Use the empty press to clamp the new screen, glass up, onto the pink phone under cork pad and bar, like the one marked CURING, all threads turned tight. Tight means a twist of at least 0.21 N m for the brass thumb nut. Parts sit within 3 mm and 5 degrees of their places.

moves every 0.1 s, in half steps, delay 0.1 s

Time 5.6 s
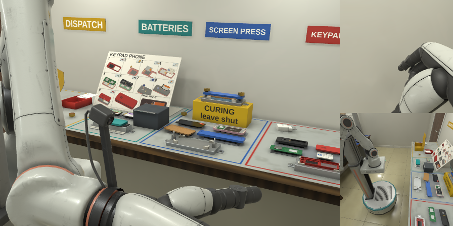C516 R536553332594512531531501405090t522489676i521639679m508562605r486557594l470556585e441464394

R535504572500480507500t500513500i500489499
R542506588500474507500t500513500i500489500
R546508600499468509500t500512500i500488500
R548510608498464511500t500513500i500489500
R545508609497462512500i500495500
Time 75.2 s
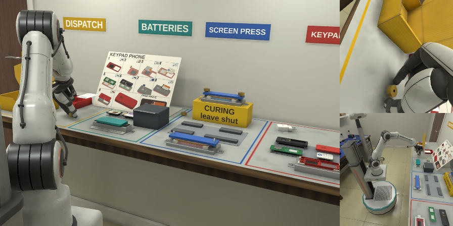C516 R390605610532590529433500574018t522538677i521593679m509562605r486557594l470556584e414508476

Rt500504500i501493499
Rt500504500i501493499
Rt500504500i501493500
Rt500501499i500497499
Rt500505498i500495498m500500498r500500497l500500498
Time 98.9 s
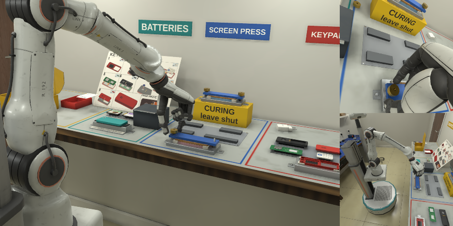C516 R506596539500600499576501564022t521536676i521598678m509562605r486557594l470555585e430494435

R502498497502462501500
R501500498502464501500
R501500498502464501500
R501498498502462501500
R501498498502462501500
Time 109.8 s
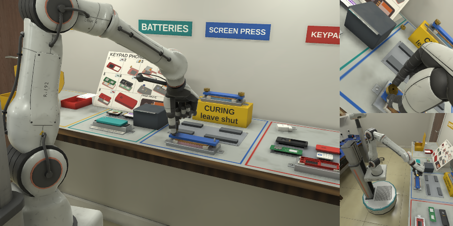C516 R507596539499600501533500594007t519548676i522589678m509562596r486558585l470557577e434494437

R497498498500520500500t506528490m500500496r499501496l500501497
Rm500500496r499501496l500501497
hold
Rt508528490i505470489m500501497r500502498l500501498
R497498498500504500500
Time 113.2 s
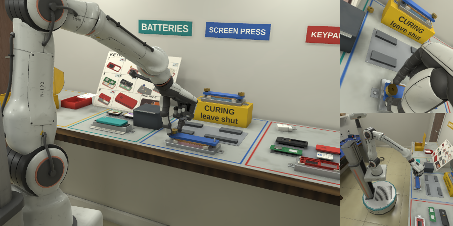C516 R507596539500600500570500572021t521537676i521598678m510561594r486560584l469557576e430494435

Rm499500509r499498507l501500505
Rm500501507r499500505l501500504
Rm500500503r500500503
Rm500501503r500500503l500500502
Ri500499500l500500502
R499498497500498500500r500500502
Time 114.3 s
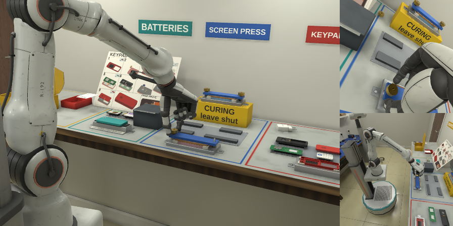C516 R506596539500600500553500585022t522536676i522598678m509561605r486557594l470555584e431494435

R498500499500460500500
R500500500501458503500
R502498501501456503500
R500498500502468501500
hold
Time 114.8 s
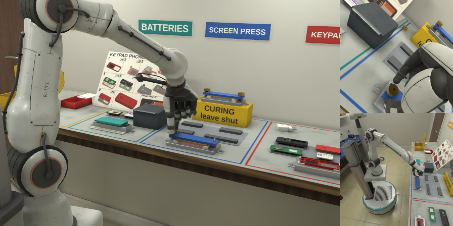C516 R506596539500600500517500599022t522536676i522598678m509561605r486557594l470555584e437495439

R497500498
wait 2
Rt500499501
Rt500503501i500496500
hold
Rt500506500i500495500
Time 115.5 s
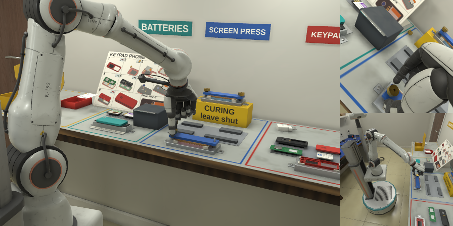C516 R506596539500600500515500599021t522537677i522596678m509561605r486557594l470555584e437495439

Rt500506500i500495500
Rt500505500i500495500
Rt500505500i500495500
Rt499505500i499500500
Rt499505500
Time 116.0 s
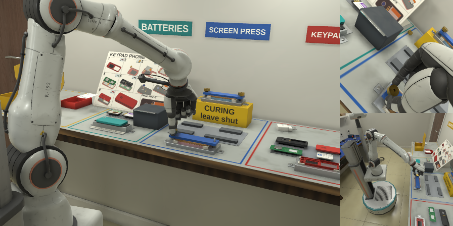C516 R506596539500600500515500599010t522544677i522591679m509562605r486557594l470555584e437495439

Rt500507498i501491498m500500499r500500499
Rt502517494i503479494m500500496r500500496l500501497
Rt503527490i505469489m500499495l501501496
Rt503528489i505469488m500500495r500500496
R501498498500510500500t503529490m500500495r500500496l501501496
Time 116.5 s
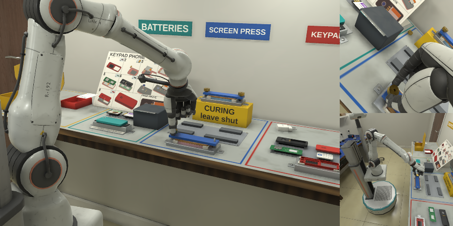C516 R506596539500600500515500599007t522547676i522589678m509561601r486557590l470556581e437495439

R499498497500524500500i505470489m500500495r500500496
R499498497500532500500m500500496r500501496l501501497
R499498497500532500500m500500496r500501496l500501497
R502496497500524500500m500500496r500501496l500501497
Rm500500496r499501496l500501497
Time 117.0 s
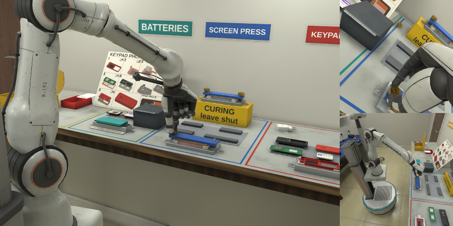C516 R505596540498600501538500592006t520547676i522589678m509562594r486558584l470558575e433494437

R503498495499502497500m500501496r499501497l500501497
hold
Rt506528489m500502498r500502498l500501499
R505498496500512500500
R503498495500524500500
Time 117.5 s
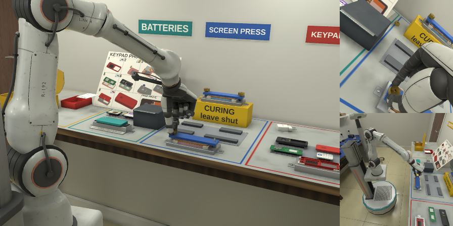C516 R505596540499600501542500591007t520547676i522588678m510564589r486560580l469559572e432494436

R503496495498522499500
hold
hold
hold
R504498493500516500500
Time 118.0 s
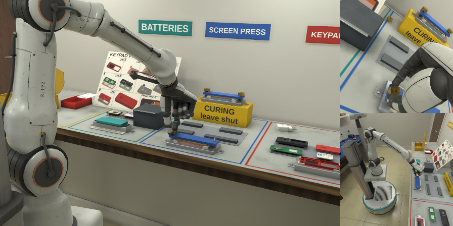C516 R505596540499600500550500587007t520548676i522589678m510564589r486560580l469560572e431494436

R504498493500526500500
R503496495499520497500
hold
Rt508528490r499501499
hold
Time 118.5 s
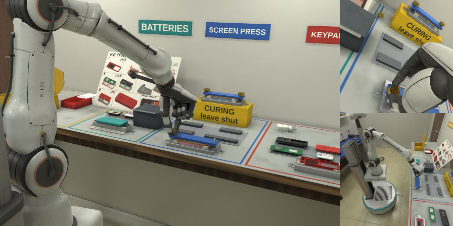C516 R505596540500600501560500580008t520547676i522589678m510564589r486561580l469560572e430494435

R499498497500500500500
hold
hold
hold
R498498499500500500500
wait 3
Rt508527491i505472490
R502498497t504513496i502486496
R503496495500502500500t500499500i499500500r501500500l499500500
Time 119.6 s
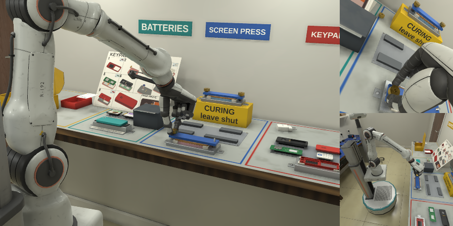C516 R505596540500600501559499580008t520547676i522589678m510564589r485561579l469560572e430494435

R503496495499504502500i499501500
Rt500499500i500501500
Rt500498500i500501500
Rt500497500i500502500
Rt501490500i500508499m500501504r499497504l502498505
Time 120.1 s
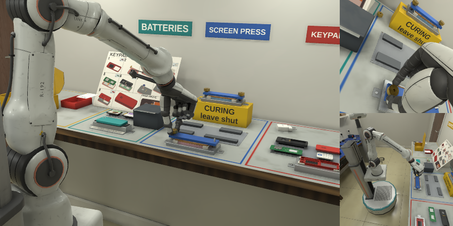C516 R506596539499600501561500579012t520544676i522592679m510564589r486561579l468560572e430494435

R498500499t501489500i500511499m500498509r499497509l501499505
Ri500506500m499499506r500497509l501498505
Rm499498510r500499503l502497505
Ri500498500m499499508r500500503l502497505
Rm500500503r500500503l501499506
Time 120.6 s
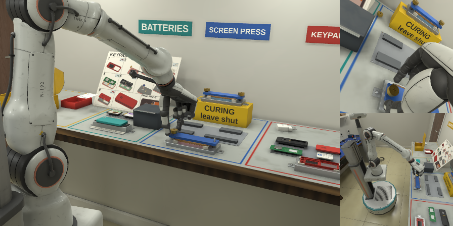C516 R506596539499600500561500579027t521533676i522601678m509562600r486557588l470556580e430494435

R498496499m500500503l500500503
R498494499r500500503l500500502
R501488498m500500503r500500503
R501480498r500500502
R500476500
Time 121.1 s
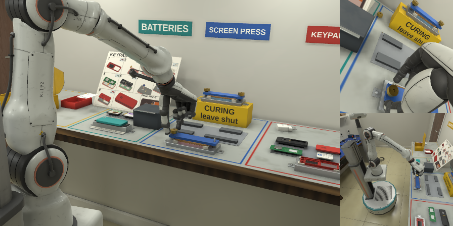C516 R506595539499600500561500579027t521533676i522600678m509561605r486557593l470555584e430494434

R500474500
R498480499
R499488497
hold
R500498500
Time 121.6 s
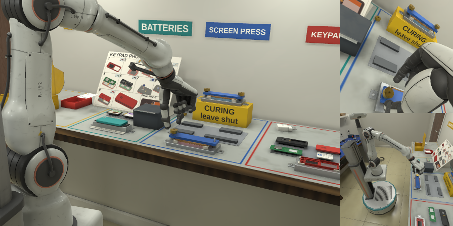C516 R506590539499600501561500579027t521533676i522600678m509562605r486557594l470555584e429493433

hold
hold
R499498497500496500500i499500500
R499500497500482500500
R501500498500468500500t501507499i501493499m500500499r500500499l500501499
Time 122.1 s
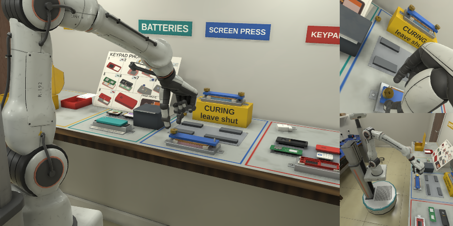C516 R506590539499600500558500581027t521533676i521601678m509562605r486557594l470555584e429493433

R503500499500462500500t500501500i500498500m500500501r500500501l500501500
R501498498500460500500t501503500i501496500m500500501r499500500
R501498498502454501500t501512498i501488498m500500497r500501497l501500498
R500498500502450501500t500500501i500499500m500501500r500500499l501500500
R503500499502452501500t500507499i500492498m500500498r500500498l501500498
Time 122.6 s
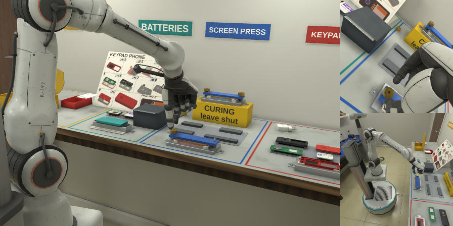C516 R506590539500600500523500597013t522542675i523591677m509561603r486558592l470556583e435494437

R503512499502468501500t499493501i498507501m500500503r500500502l500500502
R501524498i499505501r500500502
R499528497t500494501
R499522497
R498514499
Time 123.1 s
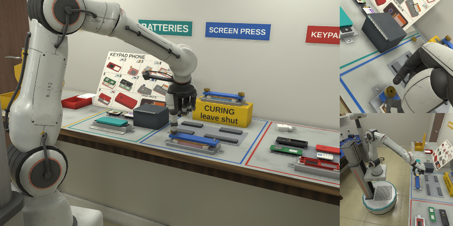C516 R506594539500600500504500600022t521536676i522597678m509562606r486557594l470556585e439495441

R500508500
hold
hold
hold
hold
Rt500502500i500498500
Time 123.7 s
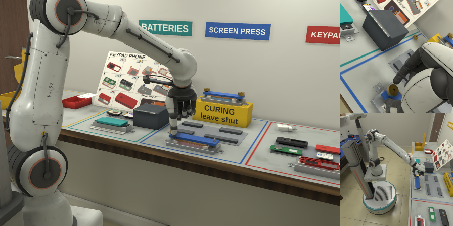C516 R506596539500600501504499600022t521536676i522597678m509562606r486557594l470556585e439495441

Rt500505500i500495500
hold
Rt500504500i500495500
Rt500504500i500495500
Ri500495500
Rt500504500i499500500
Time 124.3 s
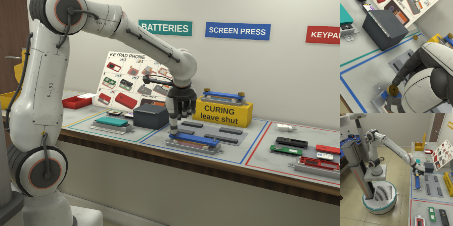C516 R506596539500600501504499600012t522543676i522591679m509562606r486557594l470556585e439495441

Rt500504500
hold
Rt500503499i501493498m500500499
Rt501513496i503482495m500500496r500500497l501500497
Rt502523492i505473491m500499495r500500496l501500496
R499498497500502500500t502527490i505470489m500500495r500500496
R499498497500514500500m500500495r500500496l501501496
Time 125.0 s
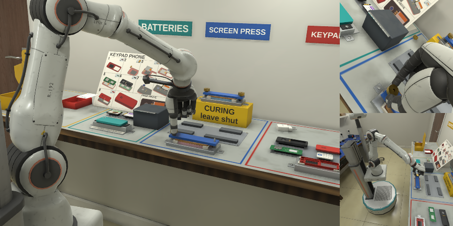C516 R506596539500600501504499600007t522547676i523589678m509561602r486557591l470556582e439495441

R497498498500526500500m500500495r500500496
R498498496500534500500m500500496r500501496l501501497
R499498497500534500500t506527491m500500496r500501496l500501497
R499498497498522499500m500500496r500501496l500501497
Rt509527491m500500496r500501496l500501497
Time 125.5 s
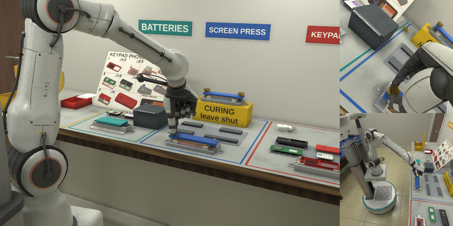C516 R506596540499600501528500596007t517547676i522589678m509562595r486558585l470558577e435494438

R502498497t510527491m500500496r499501496l500501497
hold
R499498497500500500500t511527491m500501498r499502498l500501498
hold
Rm500502499r500502499
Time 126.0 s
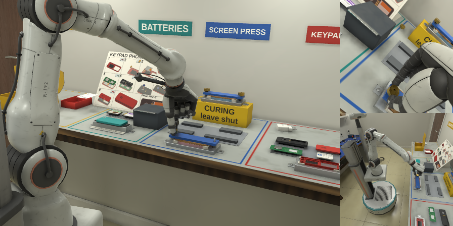C516 R506596540499600500529500596007t517547676i522588678m510563590r486559580l469559573e435494438

hold
R499498497500500500500
Rt512528491i504472490
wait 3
Rt506514496i502485496
R502498497500504500500t499500500i500499500
Rt500499500i500501500r501500500l499500500
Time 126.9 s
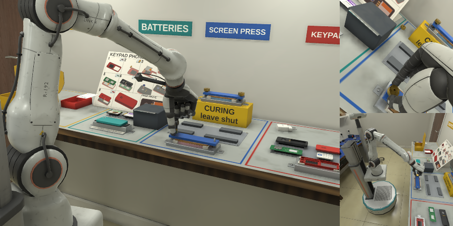C516 R506596540499600501528500596009t517546676i522589678m510564589r486560580l469559572e435494438

R502498497t501498500i500501500
Rt501498500i500501500
R499498497t501497500i500501500r499500500l501500500
Rt502491500i500508499m500497504r499500504l501500502
Rt503490500i500511499m500499505r499498505l502496505
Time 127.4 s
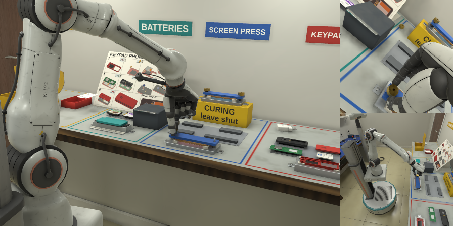C516 R506596539499600501530500595014t518542676i522593679m510564589r486560580l468559572e435494438

Ri500508499m499499511r500496506l501497508
Ri500502500m499499510r500498508l500499504
Rm499500508r500499506l500500502
Rt501499501i500498501r500500506l501500502
R500496500m500501503l501500502
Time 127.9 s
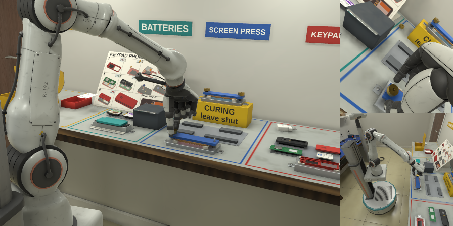C516 R506596539499600501530500595027t520533676i522601678m509562603r486557590l469557579e435494438

R500494500l501500502
R498490499m500500502r500500501l500500502
R499482497l500500502
R499476497l500500502
R498474499
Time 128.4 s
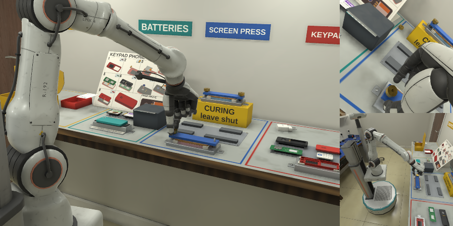C516 R506593539499600501530500595027t521533677i522600678m509562605r486557594l469556583e434494437

R500478500l501499501
R500486500l501499501
hold
hold
hold
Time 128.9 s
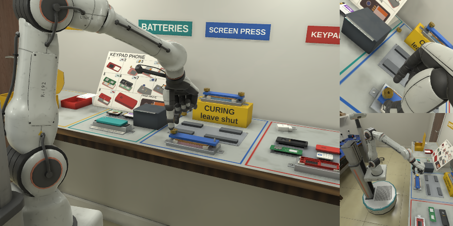C516 R506590539499600501530500595027t521533677i522600678m509562605r486557594l470555584e433494436

B504499500
B515496500
B530491499
R502502504498500499500 B542487499
B550485499
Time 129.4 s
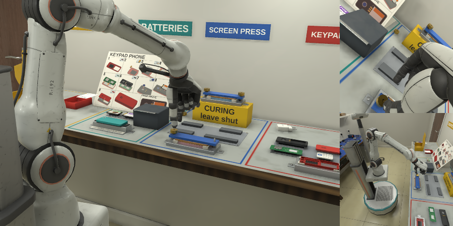C516 R512590549500600501530499595027t521533677i522600678m509562605r486557594l470555584e439494446

B552484499
B547486499
R499498497 B536489500
B522493500
hold
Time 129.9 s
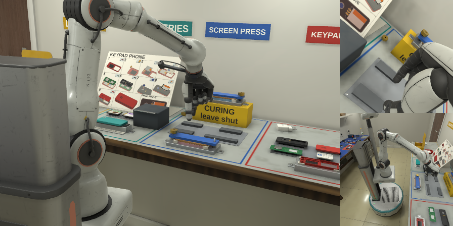C516 R525590570499600500530501595027t521533677i522600678m509562605r486557594l470555584e451494466

hold
hold
hold
hold
hold
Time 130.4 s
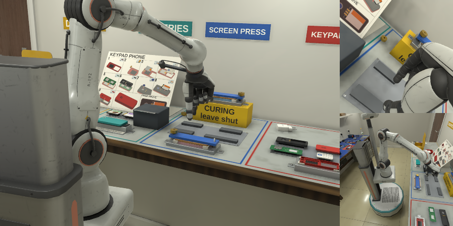C516 R524590569499600500530500595027t521533677i522600678m509562605r486557594l470555584e451494466

hold
R496498514500498500500
R493498531502494501500
R484498549503490499500
R474496561503488499500
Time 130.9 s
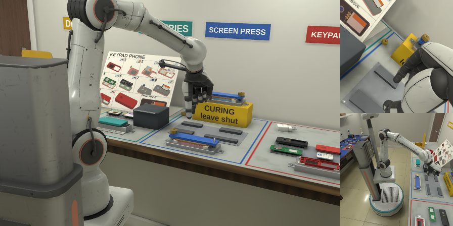C516 R523590575499600501526499596027t521533677i522600678m509562605r486557594l470555584e453495469

R462492568504486498500
R457490570504484498500
R460492572504484498500
R471496574506486499500
R486502576506486501500
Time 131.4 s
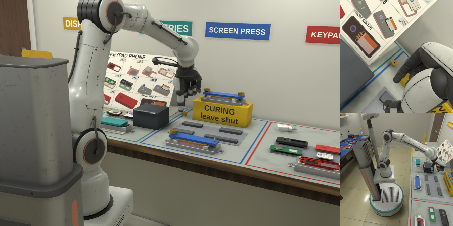C516 R513588595501600503512497599027t521533677i522600678m509562605r486557594l470555584e457497479

R501506578507486504500
R514512579505486508500
R522516578504488509500
R524518574501488510500
R522518570498486511500
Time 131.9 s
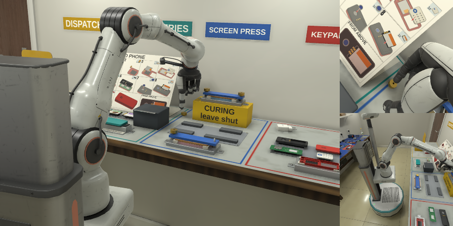C516 R516592617494600503500497600027t521533677i522600678m509562605r486557594l470555584e469508498

R518514554497488508500
R512510538498492503500
R507504523499496502500
R505502515501498503500
R503500507
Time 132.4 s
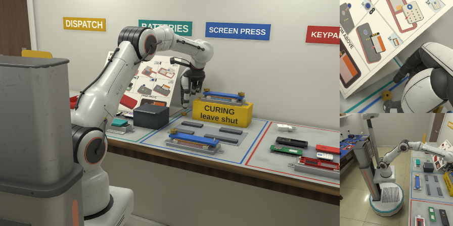C516 R519595627490599499492500600027t521533677i522600678m509562605r486557594l470555584e477519510

hold
hold
hold
hold
R501504506498494499500
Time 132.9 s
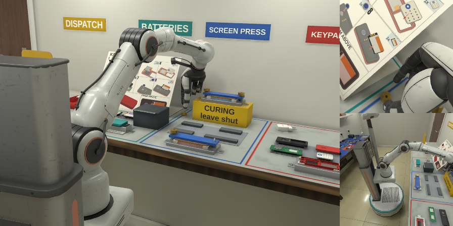C516 R519595627489599500492500600027t521533677i522600678m509562605r486557594l470555584e477519510

R504510512498486496500
R503514514498482496500
R502510508499482497500
R499510502499482497500
R497512498499482497500
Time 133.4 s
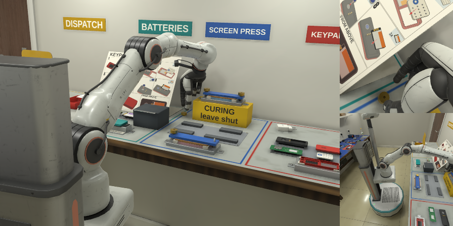C516 R520598630493600496477502597027t521533677i522600678m509562605r486557594l470555584e480527515

R495518492502482497500
R494524487503484495500
R495520485504488498500
R497516486504492498500
R497514489504494498500
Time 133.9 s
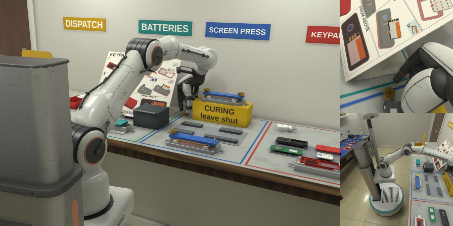C516 R519604627497600498464501593027t521533677i522600678m509562605r486557594l470555584e481526515

R496508491
hold
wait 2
R498500499t500506500i499494500
R498502499
Rt500506500i500493500
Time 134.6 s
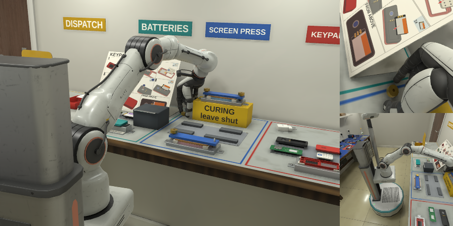C516 R519605627498600499463500593023t521536677i521598679m509562605r486557594l470555584e480526514

Rt500505499i500492499
Rt500505499i501492499
Rt500505500i501493500
Ri501495500
Rt500498500i500494500
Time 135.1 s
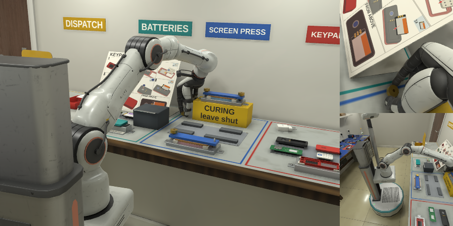C516 R519605627498600499463500593011t521543677i522590679m509562605r486557594l470555584e480526514

Rt500501499i500496498
Rt501506498i501493498m500500497r500501498l500500498
Rt501512497i501492497m500500495r500500496l501500496
Ri501492498r500500496
Ri501491498m500500495r500500496l501501496
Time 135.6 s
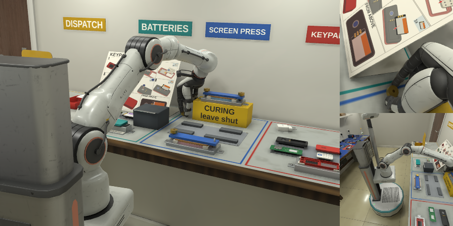C516 R519605627498600499463500593010t521543676i522587678m509562602r486557591l470555582e480526514

Rm500500496r500500496l501501496
R499500497m500500496r500500496
Rm500500496r499501496l500501497
Ri501491497m500500496r499501496l500501497
Rm500500496r500501496l500501497
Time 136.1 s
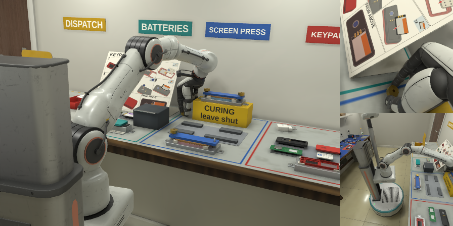C516 R519605627497600499463500593010t521544676i522587678m509563595r486557585l470557576e480526514

Rm500500496r500501497l500501497
R499498497500500500500m500501496r500501497
R501492503500502500500
R502484508499504502500m500501498r499502499l500501499
R501478510498506503500
